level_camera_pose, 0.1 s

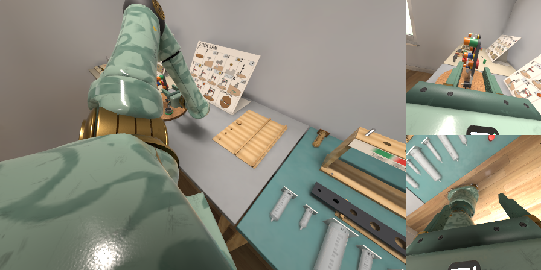R 290 204 -195, 0 100 0, 41 0 -91, 110. L -156 303 588, -68 1 73, 73 0 68, 45. Base. Head 66 46. Camera 458, 0 72 70, 100 0 0
R573551201500600500541500409110 L461576397432501573573500568045 B500500500 E500500

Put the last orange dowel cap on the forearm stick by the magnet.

L468579397434512574575503566045
